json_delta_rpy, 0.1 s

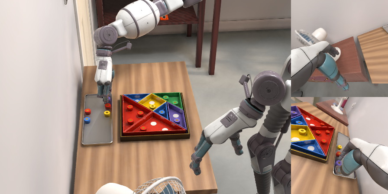R 691 -359 27, 3 4 -100, 55 84 5, 13, tips 21 35 153, 23 82 155, 9 54 93. L 591 317 247, 0 0 -100, -100 0 0, 119, tips 21 13 152, 30 -130 154, 6 -130 154. Base. Camera 1117 1041 1132, -31 -73 -61, -91 40 -1

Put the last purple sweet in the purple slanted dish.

{"right": {"grip": 0.09, "thumb": {"thumb_x": -0.1, "thumb_y": 2.2, "thumb_z": 0.0}, "index": {"index_x": 0.5, "index_y": -1.8, "index_z": 0.0}}}
